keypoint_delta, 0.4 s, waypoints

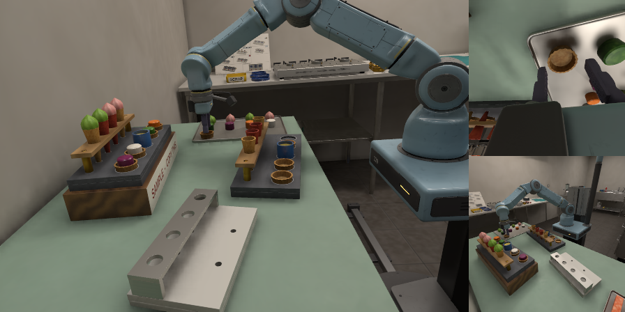R -112 286 970, 1 100 0, 4 0 100, 54. Base. Camera 1186, -3 37 93, 100 8 0

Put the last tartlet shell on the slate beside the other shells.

R499517502499499501499499501
